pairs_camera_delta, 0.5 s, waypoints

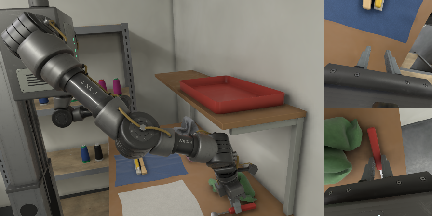R 251 334 788, 32 89 33, 21 28 -94, 17. L -182 173 1254, 7 95 30, -97 13 -18, 35. Base. Camera 592, -7 -95 -30

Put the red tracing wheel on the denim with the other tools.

R: position x=-12 y=-12 z=-5 rotation rx=-0.2 ry=-0.6 rz=-0.2 grip=-5 | L: position x=+0 y=+0 z=+0 | base forward=+0 left=+0 turn_left=+0.0
